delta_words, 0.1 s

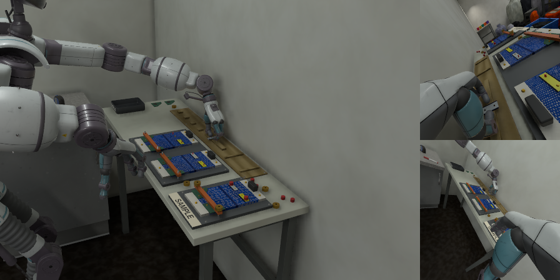R -242 629 1054, 0 100 0, 49 0 87, 119, tips 21 -14 152, 30 130 154, 6 130 155. L 34 821 1780, 1 100 -2, -52 3 85, 9, tips 24 -37 133, 26 -79 135, 9 -54 93. Base. Camera 824, 1 42 91, 100 -2 0

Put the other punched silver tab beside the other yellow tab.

R right 0t500500500i500500500m500500500 L down 2 away 1 tipaway 0 close 5t500496500i500504500m500500499 B500500500
